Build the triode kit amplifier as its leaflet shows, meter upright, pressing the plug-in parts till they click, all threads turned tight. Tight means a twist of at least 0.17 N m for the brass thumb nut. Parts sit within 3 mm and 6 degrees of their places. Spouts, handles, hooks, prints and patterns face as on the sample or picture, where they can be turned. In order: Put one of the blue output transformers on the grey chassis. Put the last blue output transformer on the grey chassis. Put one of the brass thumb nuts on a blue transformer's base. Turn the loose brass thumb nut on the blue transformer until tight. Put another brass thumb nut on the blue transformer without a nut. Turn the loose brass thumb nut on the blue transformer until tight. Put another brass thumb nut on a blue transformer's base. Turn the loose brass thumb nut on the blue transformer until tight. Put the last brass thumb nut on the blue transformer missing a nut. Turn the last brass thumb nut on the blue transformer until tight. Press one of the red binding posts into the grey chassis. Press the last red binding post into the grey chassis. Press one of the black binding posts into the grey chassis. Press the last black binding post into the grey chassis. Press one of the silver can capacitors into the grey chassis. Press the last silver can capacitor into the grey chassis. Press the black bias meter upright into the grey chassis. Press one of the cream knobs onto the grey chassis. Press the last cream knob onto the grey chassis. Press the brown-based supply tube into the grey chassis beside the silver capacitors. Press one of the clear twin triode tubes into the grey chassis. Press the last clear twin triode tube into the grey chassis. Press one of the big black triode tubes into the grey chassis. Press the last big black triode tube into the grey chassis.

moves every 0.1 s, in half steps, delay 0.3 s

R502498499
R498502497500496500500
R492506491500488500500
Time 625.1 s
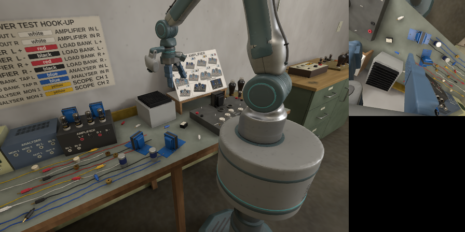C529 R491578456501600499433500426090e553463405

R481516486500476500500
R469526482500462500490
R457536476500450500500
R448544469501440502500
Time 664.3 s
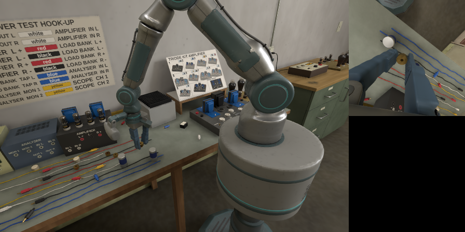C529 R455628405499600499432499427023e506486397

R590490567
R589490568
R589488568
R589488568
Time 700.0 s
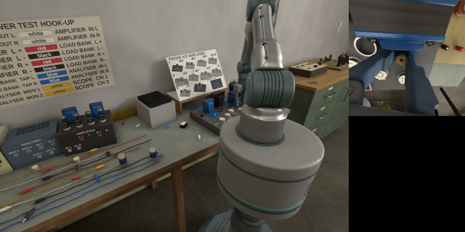C529 R606641522506600503591493542032e591499466

R489496505502392499500
R487496502502392499500
R486496497500392500500
R487498494500392500500
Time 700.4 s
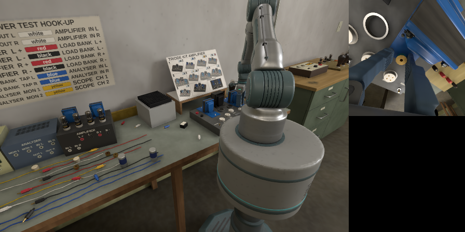C529 R604641524503600506541494591032e592499466

R488498493500392500500
R489498491500394500500
R489496491500394500500
R491496487500392500500
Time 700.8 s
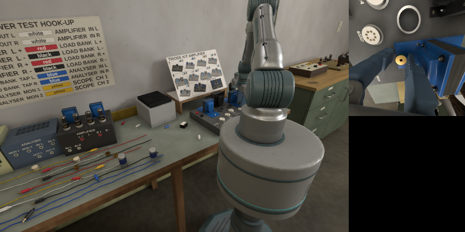C529 R602641524498600507473493596032e592499466

R494498484500392500500
R499498484500392500500
R499498484499392498500
R502498484499392498500
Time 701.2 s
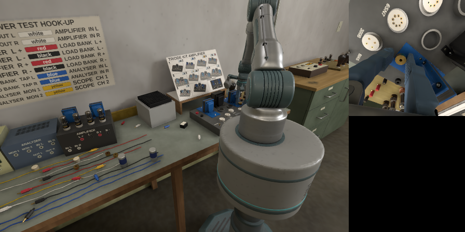C529 R599641522494600503412493547032e592499466

R503498483500396500500
R508496490500414500500
R508496494500436500480
R505498497500466500500
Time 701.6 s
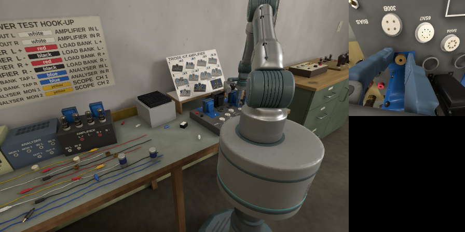C529 R599641520494600498405493469032e592499466

hold
hold
R501498497500504500500
R499498498500524500500
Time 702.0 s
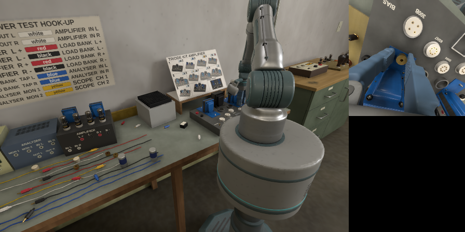C529 R600641518495600495430493428024e592499466

R497498499500548500500
R495498503500576500500
R496498505500596500500
R498498508501606502500
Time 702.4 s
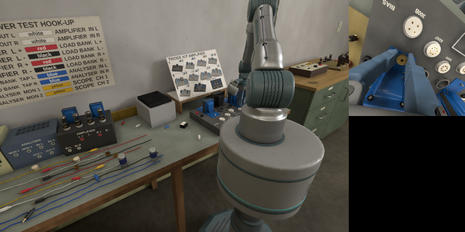C529 R600641519495600496426493433022e592500466

R500498507501608502500
R503498508501608502500
R504498507501608502500
R506498506501608502500
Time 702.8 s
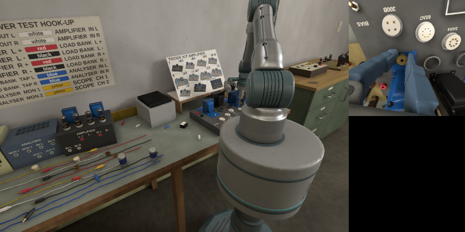C529 R600641521493600499400493493022e592499466

R508498504503606501500
R509498503503606501500
R510498501503608501500
R511498498503608501500
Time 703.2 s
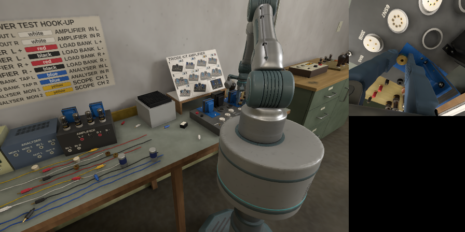C529 R601641523496600504433494574022e592499466

R512498497504608502500
R511498495503606501500
R510498493503606501500
R508498490503608501500
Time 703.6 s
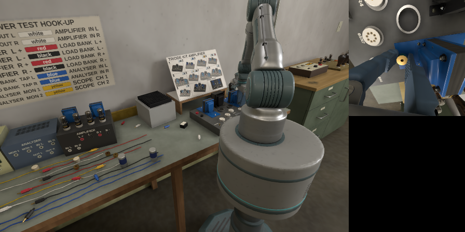C529 R603641524500600506496494600022e592499466

R507498488502604499500
R505498489502586499500
R503498491502564499500
R502498492502534499500
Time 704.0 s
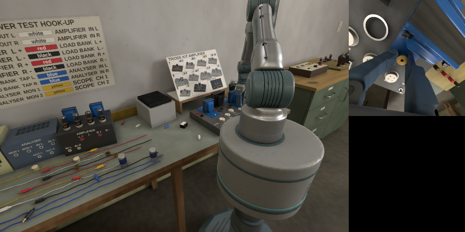C529 R605641523505600504576494565022e591499466

R501498494502512499500
hold
hold
R499498496501498497510
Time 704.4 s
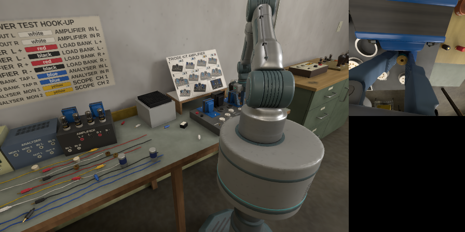C529 R606641522506600502595494531022e591499466

hold
hold
hold
R499496498500494500500
